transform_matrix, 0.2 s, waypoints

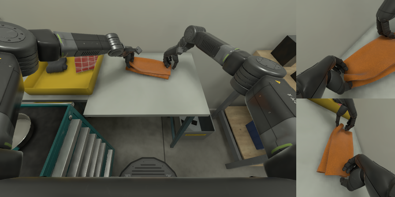R 641 -130 26, -8 -11 -99, 57 81 -14, 20, tips 15 29 124, 21 64 126, 4 64 125, -12 65 122, -28 67 110. L 655 105 39, 7 -2 -100, -98 20 -7, 36, tips 15 -22 124, 21 -72 125, 4 -72 125, -13 -73 122, -28 -75 109. Base. Head 0 55. Camera 73 0 533, 56 0 -83, 0 -100 0
right matrix: -0.819 0.568 -0.081 0.641 0.574 0.812 -0.110 -0.130 0.003 -0.137 -0.991 0.026; gripper: 0.020; thumb: 0.015 0.029 0.124; index: 0.021 0.064 0.126; middle: 0.004 0.064 0.125; ring: -0.012 0.065 0.122; little: -0.028 0.067 0.110
left matrix: -0.203 -0.977 0.067 0.655 -0.979 0.202 -0.018 0.105 0.004 -0.069 -0.998 0.039; gripper: 0.036; thumb: 0.015 -0.022 0.124; index: 0.021 -0.072 0.125; middle: 0.004 -0.072 0.125; ring: -0.013 -0.073 0.122; little: -0.028 -0.075 0.109
base: 0.000 0.000 0.000
head: 0.001 0.960

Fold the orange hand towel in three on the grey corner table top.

right matrix: -0.819 0.567 -0.082 0.641 0.573 0.812 -0.112 -0.130 0.003 -0.139 -0.990 0.024; gripper: 0.021; index: 0.021 0.065 0.126; middle: 0.003 0.065 0.125
left matrix: -0.203 -0.977 0.067 0.655 -0.979 0.202 -0.018 0.105 0.004 -0.070 -0.998 0.044; thumb: 0.015 -0.021 0.124; index: 0.021 -0.073 0.126; middle: 0.004 -0.072 0.126
